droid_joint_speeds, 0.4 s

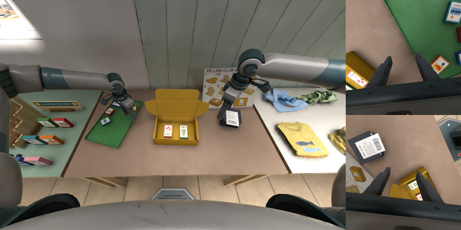R joints 91 52 -93 122 89 -87 22, 509 -254 1071, 0 0 -100, -75 67 0, 72. L joints 92 44 -117 103 85 -65 24, 583 267 932, 0 0 -100, 59 81 0, 64. Torso joints 831. Base. Head 0 53. Camera 130 0 1547, 60 0 -80, 0 -100 0

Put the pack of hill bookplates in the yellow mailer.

[0.01, 0.00, 0.00, 0.00, 0.01, -0.01, 0.00, 0.44, -0.17, -0.28, 0.11, -1.02, 0.35, 0.00, -1.95, 0.50, -0.004, 0.000, 0.000, 0.000, 0.00, 0.00]
